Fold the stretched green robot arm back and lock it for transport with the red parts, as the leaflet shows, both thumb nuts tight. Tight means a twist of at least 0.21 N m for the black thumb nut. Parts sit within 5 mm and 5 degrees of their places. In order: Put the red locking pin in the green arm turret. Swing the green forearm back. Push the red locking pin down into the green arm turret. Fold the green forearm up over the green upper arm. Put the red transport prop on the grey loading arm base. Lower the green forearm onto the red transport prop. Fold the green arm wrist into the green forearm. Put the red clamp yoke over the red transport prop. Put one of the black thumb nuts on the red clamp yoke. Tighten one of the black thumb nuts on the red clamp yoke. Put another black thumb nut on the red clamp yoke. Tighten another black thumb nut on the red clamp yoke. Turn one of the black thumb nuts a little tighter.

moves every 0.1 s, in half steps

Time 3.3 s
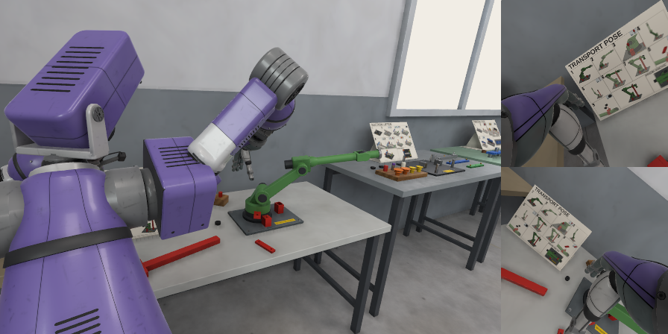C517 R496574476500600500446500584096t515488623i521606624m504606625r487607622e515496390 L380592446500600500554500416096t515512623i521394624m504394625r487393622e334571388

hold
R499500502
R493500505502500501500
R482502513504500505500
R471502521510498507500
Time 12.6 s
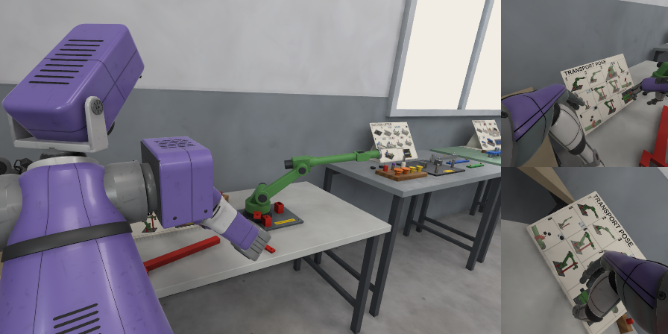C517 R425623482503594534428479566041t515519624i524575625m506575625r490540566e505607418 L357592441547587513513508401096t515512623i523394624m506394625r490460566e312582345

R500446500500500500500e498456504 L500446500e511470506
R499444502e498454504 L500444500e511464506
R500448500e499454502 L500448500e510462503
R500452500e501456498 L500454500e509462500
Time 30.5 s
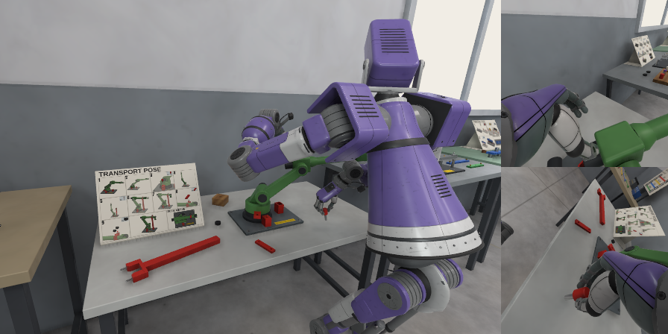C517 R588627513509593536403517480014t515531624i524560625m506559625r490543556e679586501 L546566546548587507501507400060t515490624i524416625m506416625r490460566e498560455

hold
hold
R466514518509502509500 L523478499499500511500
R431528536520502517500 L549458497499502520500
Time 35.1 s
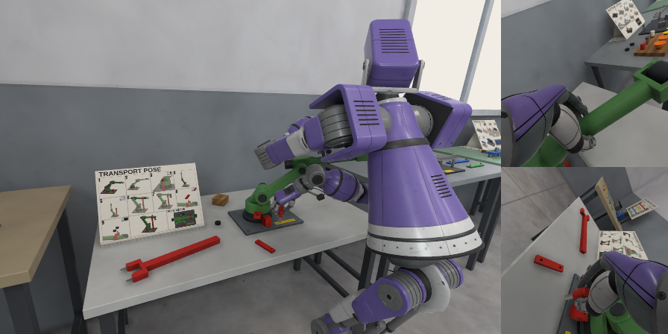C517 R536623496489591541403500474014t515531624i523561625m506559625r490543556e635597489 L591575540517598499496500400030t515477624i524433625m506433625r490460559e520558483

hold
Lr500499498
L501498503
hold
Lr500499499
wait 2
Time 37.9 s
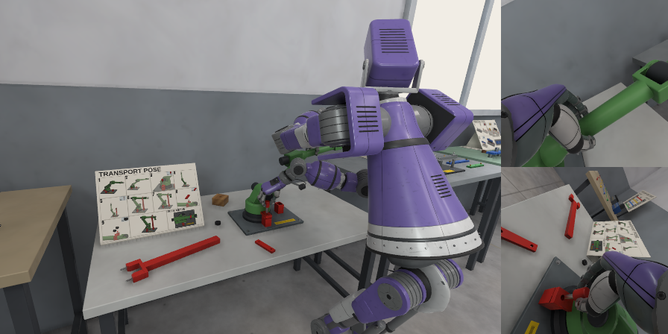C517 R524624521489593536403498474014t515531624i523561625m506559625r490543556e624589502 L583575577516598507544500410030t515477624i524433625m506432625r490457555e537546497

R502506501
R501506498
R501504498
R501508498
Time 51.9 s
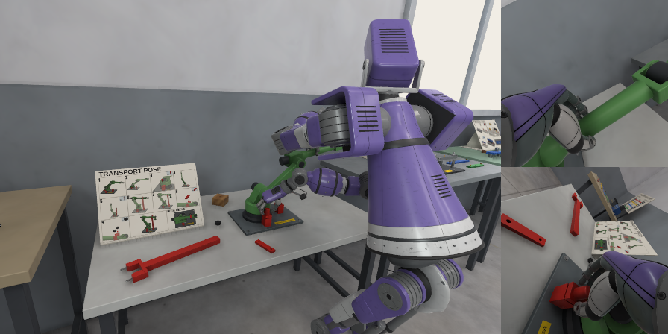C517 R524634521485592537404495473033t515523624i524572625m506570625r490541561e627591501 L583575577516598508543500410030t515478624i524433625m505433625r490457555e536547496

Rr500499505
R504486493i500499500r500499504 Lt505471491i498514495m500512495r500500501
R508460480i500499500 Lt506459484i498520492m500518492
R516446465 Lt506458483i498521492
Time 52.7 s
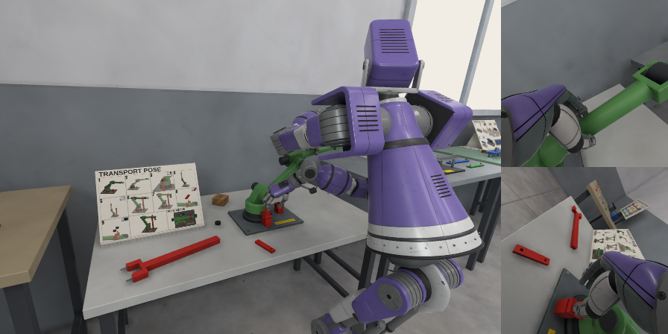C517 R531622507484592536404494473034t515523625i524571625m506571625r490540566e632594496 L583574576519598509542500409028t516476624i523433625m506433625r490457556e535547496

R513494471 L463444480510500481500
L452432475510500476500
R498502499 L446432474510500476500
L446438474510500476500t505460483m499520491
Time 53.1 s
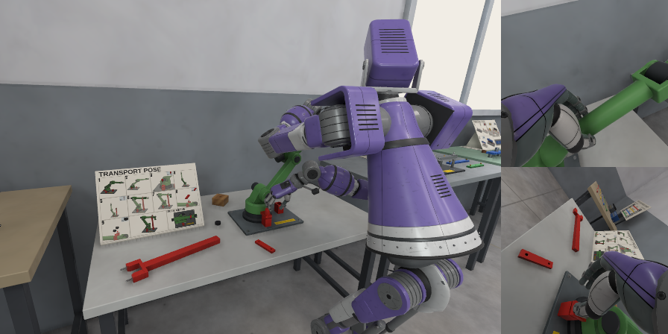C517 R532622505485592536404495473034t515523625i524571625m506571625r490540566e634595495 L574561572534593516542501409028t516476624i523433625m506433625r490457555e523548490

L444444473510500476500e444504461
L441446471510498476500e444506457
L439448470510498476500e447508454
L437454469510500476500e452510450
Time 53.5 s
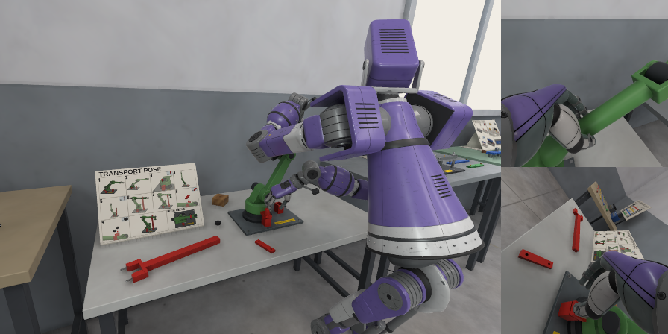C517 R532622505485592536404495473034t515523625i524571625m506571625r490540566e633595495 L563551566549584524542501409028t515476624i523433625m504433625r490457555e513550482

L434456467510500476500e452512445
L432460466510500476500e455514444
L430462465510500476500e458516442
L428466464510498476500e462516439
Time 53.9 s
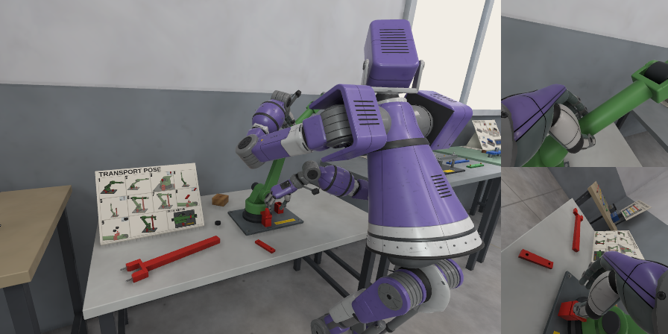C517 R532622505485592536404495473034t515523625i524571625m506571625r490540566e633595495 L552543561561574529542501409028t515476624i523433625m504433625r490457555e504553471

L428470464510498476500e466516439
L427476464510500476500e470516437
L427480464510500476500e475516437
L427484464510500476500e477516436
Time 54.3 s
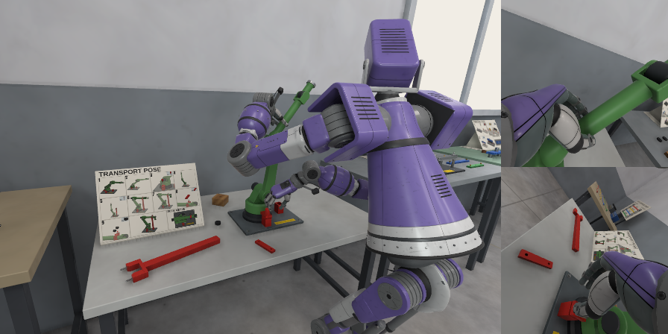C517 R532622505485592536404495473034t515523625i524571625m506571625r490540566e633595495 L537537554573558535543501410028t515476624i523433625m504433625r490457555e498556458

L425488463510500476500
L422492463510500476500
L422496463510500476500
L423500462510500476500
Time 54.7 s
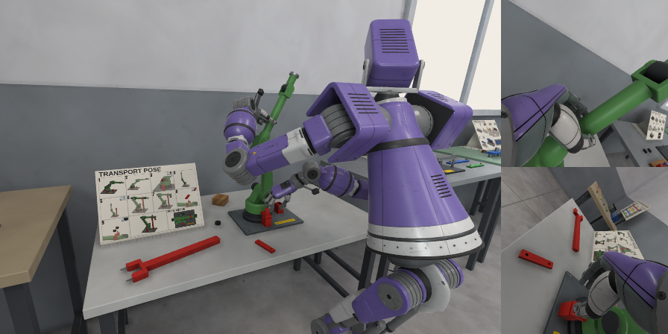C517 R532622505485592536404495473034t515523625i524571625m506571625r490540566e633595495 L523535547582542539542502409028t515476624i523433625m504433625r490457555e495560446

L423504462509500475500
L422508463509500475500
L425512463510500476500
L425516463510498476500
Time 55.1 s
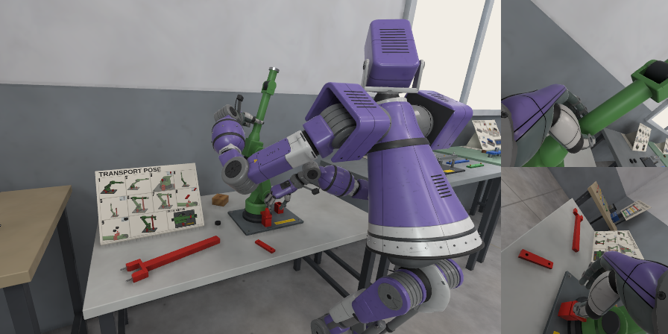C517 R532622505485592536404495473034t515523625i524571625m506571625r490540566e633595495 L508535540587525542543502410028t515476624i523433625m504433625r490457555e495565438

L426520465510500476500t504460484
L426524465511500474500
L428528464510500473500
L434528467508500477500
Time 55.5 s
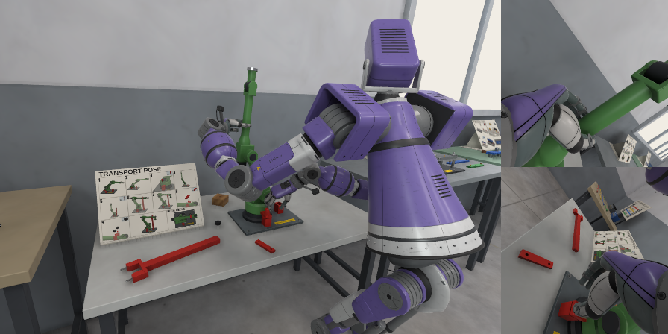C517 R532622505485592536404495473034t515523625i524571625m506571625r490540566e633595495 L496538534590508543543502410028t515476624i523433625m504433625r490457555e498570434

L448526475507500483500
L467518485506500489500
Lt505461484i498522492m501519492
R500500500
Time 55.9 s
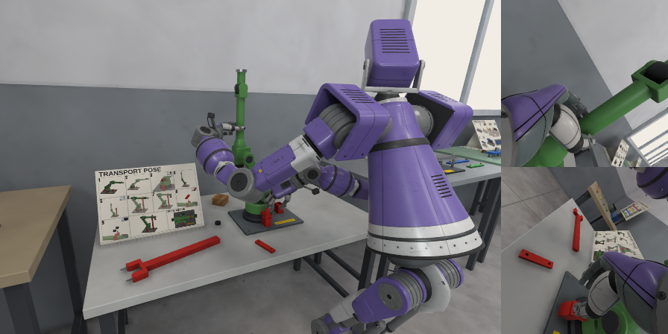C517 R532622505485592536404495473034t515523625i524571625m506571625r490540566e633595495 L489541531590499543543502410028t515476624i524433625m505433625r490457555e500572434

L491506495498500499500
hold
Lt503462485i497521492
hold
R496500498
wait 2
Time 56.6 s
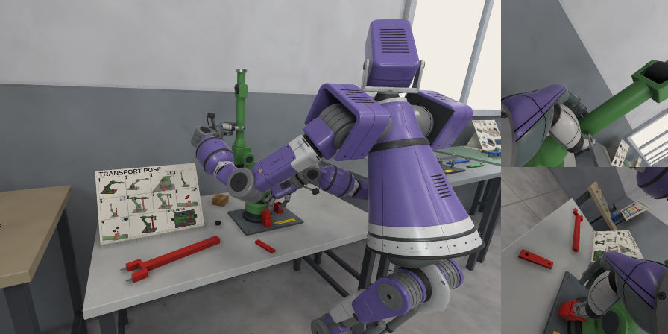C517 R532622505485592536404495473034t515523625i524571625m506571625r490540566e633595495 L489541531590499543543502410028t515476624i523433625m506433625r490457555e500572434

hold
L491508495t501480495i499511497m500510497
Lt501500500i500501500m500501500
Lt500501500i500499500m500499500
Lt500501500i500499500m500499500
R499500497 L496506498t499501499i500499499m500499499
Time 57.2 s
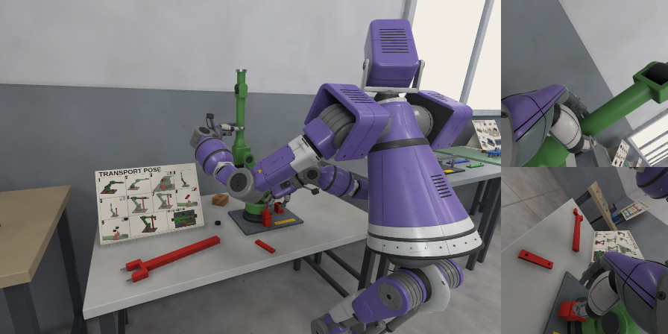C517 R532622505485592536404495473034t515523625i524571625m506571625r490540566e633595495 L489541530590499544544502410033t516479625i523430626m506431626r490457555e500572434

Lt499502499i500498499m500498499
Lt499507499i500492500m500492499r500501504
Lt500508500i500488500m500489499r500503506
Lt500505500i500492500m500493500r500503507
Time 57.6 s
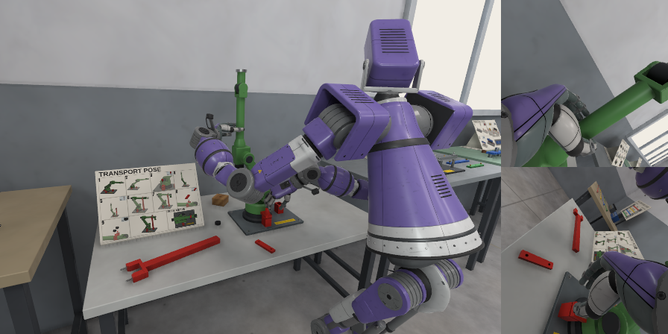C517 R532622504485592537404495473034t515523625i524571625m506571625r490540566e633595494 L488542530590499543543501410047t515485624i524423625m506423625r490459559e500572434

Li500498500r500501506
Lr500500504
Lr500499503
hold
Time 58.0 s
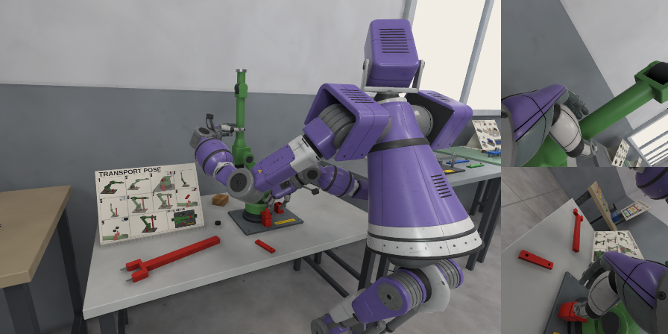C517 R532622504485592536404495473034t515523625i524571625m506571625r490540566e633595494 L488542530590499543543501410051t515487624i524421625m506420625r490459566e500572434

Lt500499500r500500501
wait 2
Rt500495500i500505500m500505501 L470502480
Rt500492500i500507500m500507501 L442504460
Rm500506500 L433508442501500498500
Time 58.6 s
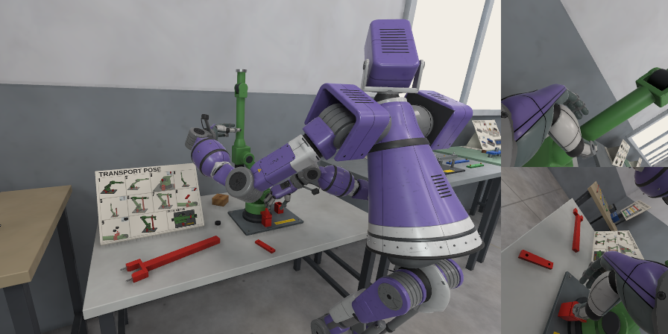C517 R532622505485592536404495473041t515519625i524576625m506575626r490540566e633595494 L483542526590499543544501410050t515486624i524421625m506420625r490460566e498570433

L447516434499500497500
L463524424499500497500
L476528417500498496500
L482534414500496496500
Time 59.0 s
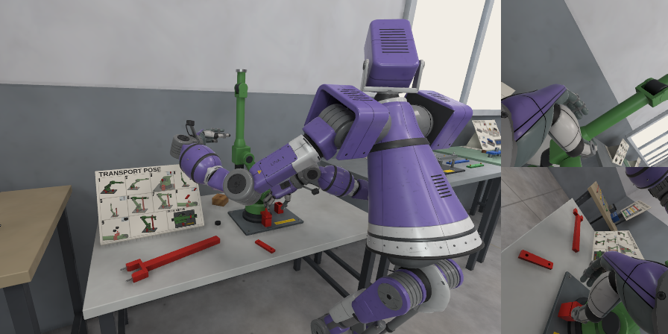C517 R532622504485592536404495473048t515515625i524578625m506578625r490540566e633595495 L474546511590496544544500410050t515486624i524421625m506420625r490460566e498570424

L486534420500496496500
L491522448
L497510480
hold
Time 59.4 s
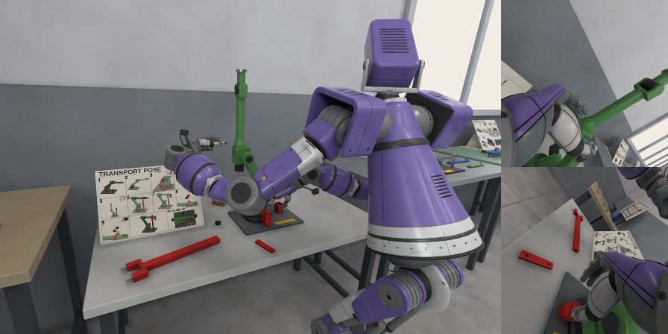C517 R532621504485592536404495473048t515515625i524578625m506578625r490540566e633595495 L472551500588495546546499411050t515486624i524421625m506420625r490460566e500572416

hold
L500500500
hold
hold
R502500501 L500502500
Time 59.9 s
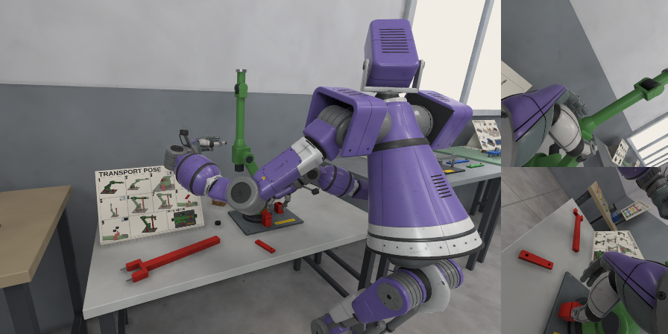C517 R532622504485592537404495473048t515515625i524578625m506578625r490540566e633595494 L472551500589495546546499411050t515486624i524421625m506420625r490460566e500572417

hold
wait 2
B500501501
B501504504
B501508508
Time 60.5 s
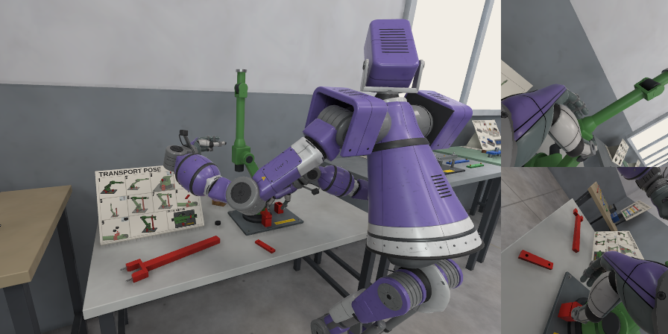C517 R531621504485592536404495473048t515515625i524578625m506578625r490540566e633595494 L471551500588495546546499411050t515486624i524421625m506420625r490460566e500572416

B502513513
B503517517
B504521521
L498500499 B504525524
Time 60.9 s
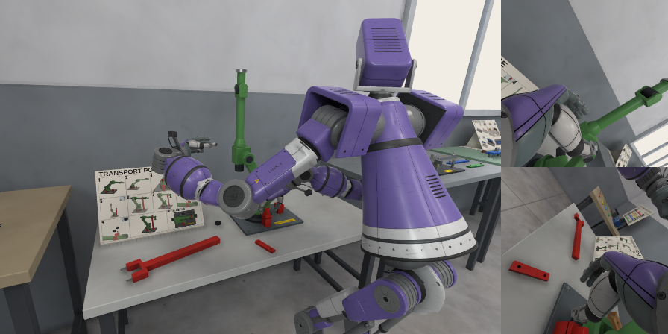C517 R522622498483592536405495468048t515515625i524578625m506578625r490540566e623595494 L462551491586495550551499414050t515486624i524421625m506420625r490460566e494572409

B504528527
B505531531
R498500499 B505533533
B505536536
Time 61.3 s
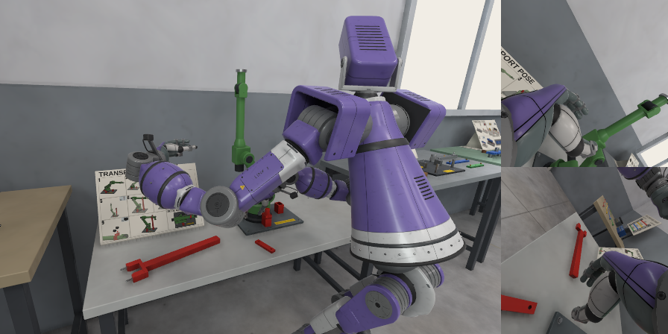C517 R504621487480592534408495460048t515515625i524578625m506578625r490540566e606595491 L445551474581495558558499418050t515486624i524421625m506420625r490460566e485572395

B505538537
B506539539
B506541541
B506541540
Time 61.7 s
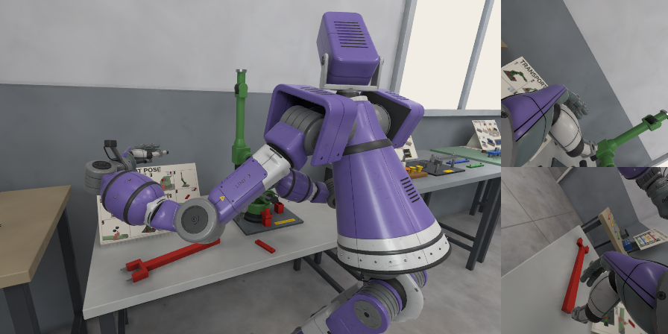C517 R486621472477592532413495451048t515515625i524578625m506578625r490540566e584595485 L429551453575495565565499424050t515486624i524421625m506420625r490460566e475572376

B506540539
B506539539
B505537538
B505535535
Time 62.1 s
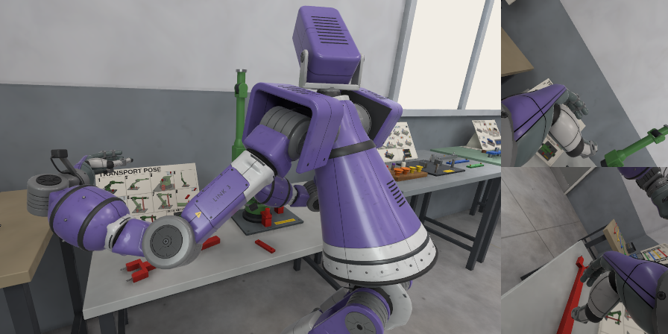C517 R464622450473592529420495441048t515515625i524578625m506578625r490540566e563595476 L410551424567495574575499433050t515486624i524421625m506420625r490460566e466572356

B505534533
B505531530
B504528528
B504524524
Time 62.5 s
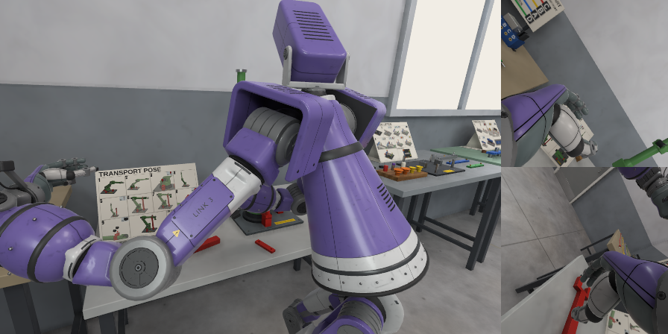C517 R451622432471592526425495434048t515515625i524578625m506578625r490540566e547595468 L399551402560495580580499440050t515486624i524421625m506420625r490460566e461572339

B503520520
B503516517
B502512512
B502508508
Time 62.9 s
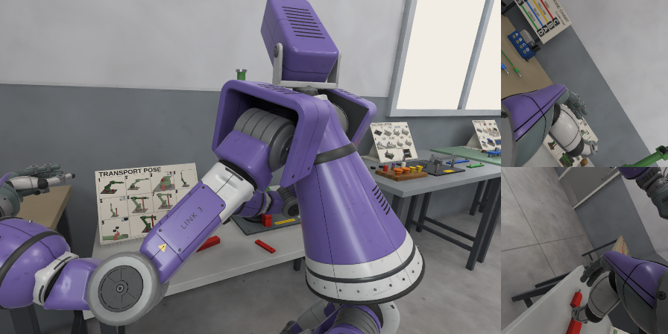C517 R444622422469592525429495430048t515515625i524578625m506578625r490540566e538595462 L394551389555495583583499444050t515486624i524421625m506420625r490460566e459572330

hold
hold
hold
hold
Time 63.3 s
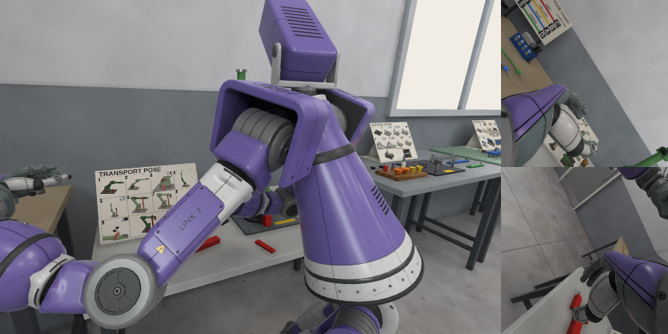C517 R444622421469592524429495430048t515515625i524578625m506578625r490540566e537595462 L393551388555495583583499445050t515486624i524421625m506420625r490460566e459572329

hold
R485498519497512492500
R471498541496526482500
R464496551495532479500
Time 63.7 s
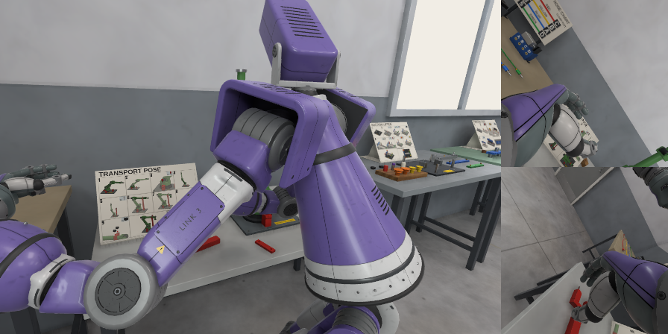C517 R442621424474593525425497434048t515515625i524578625m506578625r490540566e534594461 L393551388555495583583499445050t515486624i524421625m506420625r490460566e459572329

R465498549495532479500
R468498549496532482500e455478504
R471500546495534484500e458474516
R476504542496536486500e465476520
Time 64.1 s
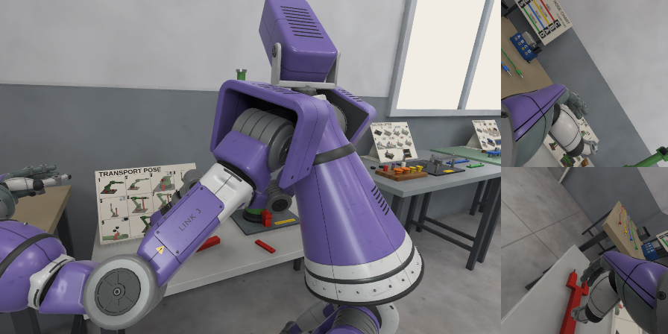C517 R435621435496597525411508456048t515515625i524578625m506578625r490540566e525590462 L393551388555495583583499445050t515486624i524421625m506420625r490460566e459572329

R478506538497536492500e471478516
R481508535498536495500e476480515
R481508535498536495500e478480516
R485510533496536495500e481482515
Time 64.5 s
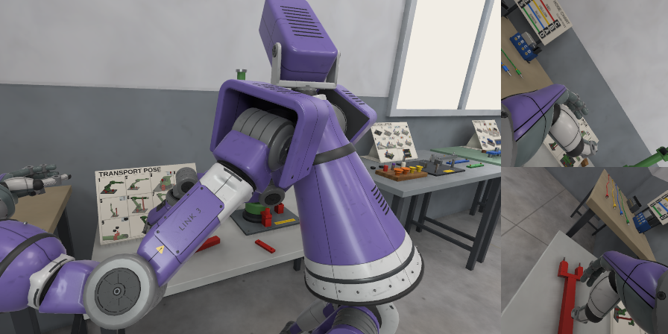C517 R432623443508597522403512480048t515515625i524578625m506578625r490540566e519585465 L393551388555495583583499445050t515486624i524421625m506420625r490460566e459572329

R490512528496538498500e486486513
R493516526496538503500e493490512
R498520521495538504500e499496511
R499518520495538504500e504502502
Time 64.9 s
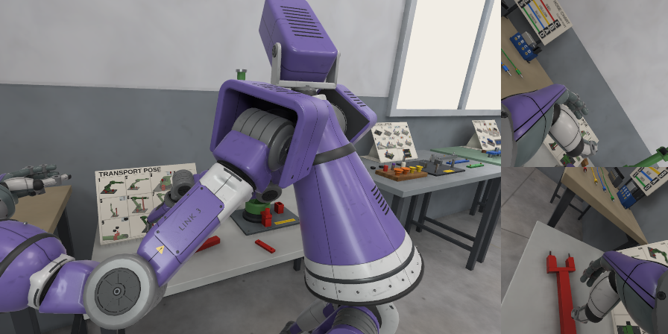C517 R430626448513598516401512507048t515515625i524578625m506578625r490540566e517583467 L393551388555495583583499445050t515486624i524421625m506420625r490460566e459572329

R501518519495536504500e505506491
R503520515495536506500e505506494
R503520515495536506500e505502503
R505524516496536507500e507506499
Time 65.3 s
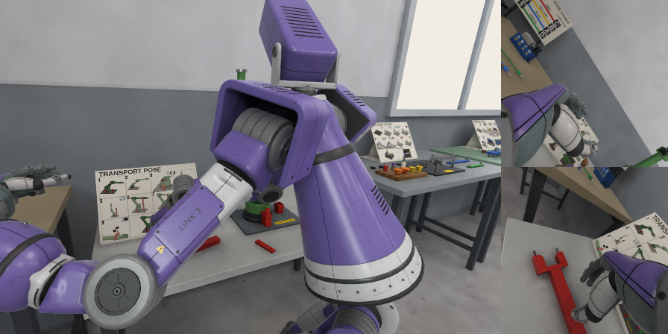C517 R431630451512599509406509533048t515515625i524578625m506578625r490540566e518584467 L393551388555495583583499445050t515486624i524421625m506420625r490460566e459572329

R506522514495536509500
R510522512494538511500
R510520512496536512500
R511522510496536512500e513510493
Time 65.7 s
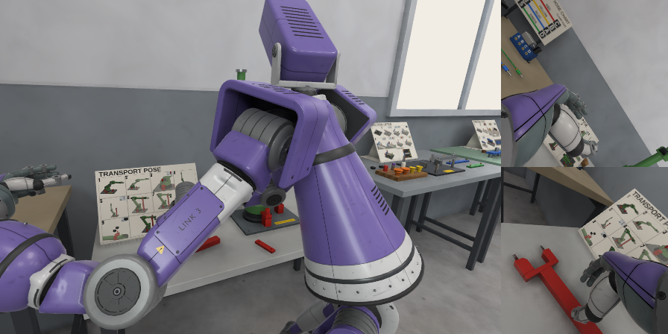C517 R432635454507600503417504556048t515515625i524578625m506578625r490540566e521587464 L393551388555495583583499445050t515486624i524421625m506420625r490460566e459572329

R510522512494536511500e506504501
R511524513494536511500e508506497
R511524510495534509500
R506514505499520506500
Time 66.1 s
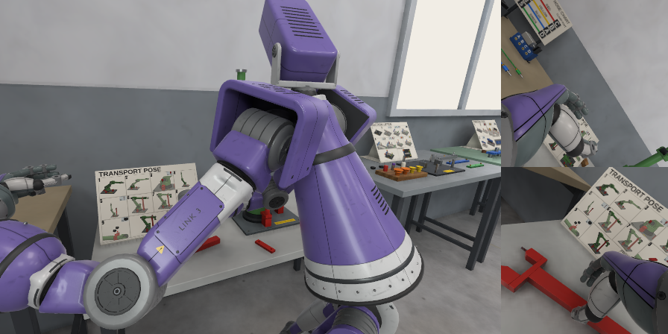C517 R434640456499600498434501575048t515515625i524578625m506578625r490540566e523588463 L393551388555495583583499445050t515486624i524421625m506420625r490460566e459572329

R502504501501508503500
hold
hold
R501524498498498499500e496496507
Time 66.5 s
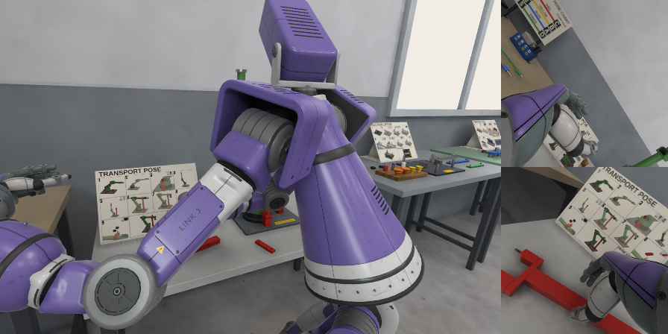C517 R434640456498600499437500578048t515515625i524578625m506578625r490540566e523589462 L393551388555495583583499445050t515486624i524421625m506420625r490460566e459572329

R499544497e494494508
R500550500e494496503
R498540499e492494503
R500528500e493494505
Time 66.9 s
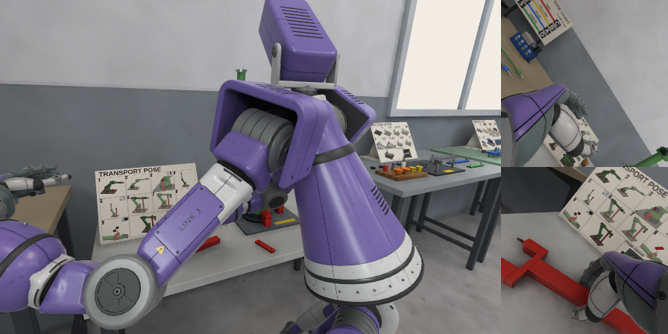C517 R434649456498600498436501577048t515515625i524578625m506578625r490540566e522587463 L393551388555495583583499445050t515486624i524421625m506420625r490460566e459573329

R500520500e495494506
Re498496504
hold
hold
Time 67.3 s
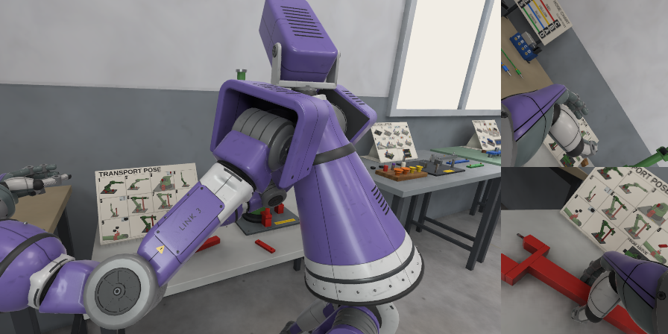C517 R434651456498600498436500577048t515515625i524578625m506578625r490540566e521586464 L393551388555495583583499445050t515486624i524421625m506420625r490460566e459572329

Rm500501501
Rt500506500i500497500m500498501
Rt500511500i500492500m500492501
R500504500500500500500t500513500i500488500m500488500
Rt500512500i500488500m500488500
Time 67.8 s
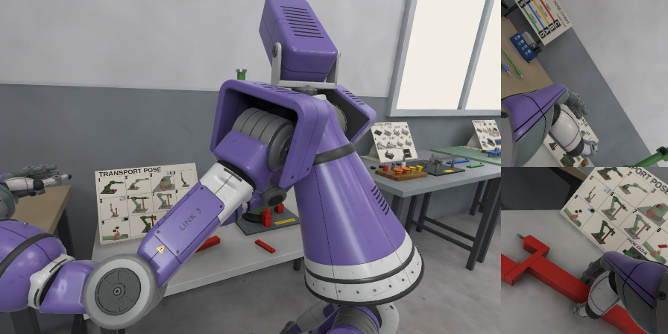C517 R434651456498600498436500577032t515524625i524571626m506571625r490540566e521586464 L393551388555495583583499445050t515486624i524421625m506420625r490460566e459572329

Rt500511500i500487500m500488500
R502504501t501505498i500499499m500499499
Rt502513496i499496498m500497498r500501498
Rt502522492i498493496m500494496r500500497
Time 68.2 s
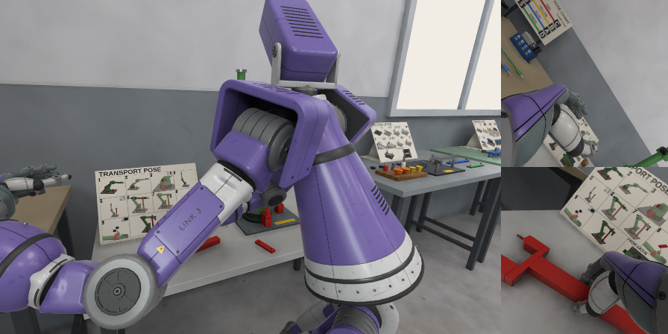C517 R434651456498600498436500577027t515526625i524567626m506567625r490540565e521586464 L393551388555495583583499445050t515486624i524421625m506420625r490460566e459572329

Rt502522493i498491497m500492496r500500497
Rt502522493i499488497m499489496r500500497
Rr500500497
Rr500500497
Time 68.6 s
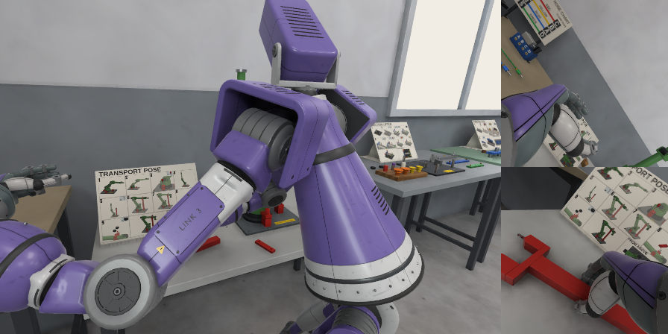C517 R434651456498600498436500577025t515527624i524567625m506567625r490540561e521587464 L393551388555495583583499445050t515486624i524421625m506420625r490460566e459572329

Rr500501497
R500498500t503526491i498487496m500488496r500501497 Lt500503500i500497500m500497500
R500476500t505538483i497480493m500482492 Lt500509500i500492500m500492500
R502448501t505541481i497478492m499480491r500501498 Lt500511500i500490500m500490500
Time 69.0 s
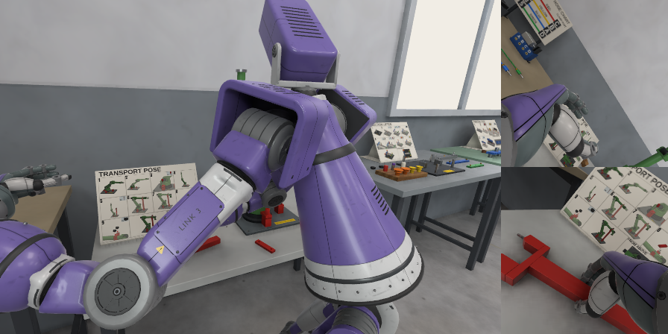C517 R434650456498600498436501577024t515528624i524567625m507567625r490541558e521587464 L393551388555495583583499445057t515489624i524417625m506417625r490460566e459572329

R509422505495498502500t505541480m499479491 Lm500492500
R523410508488494501500t505541480r500501499 Li500496500
R538404509482490500500r500501499e536498560
R550402513478488500500e542494565
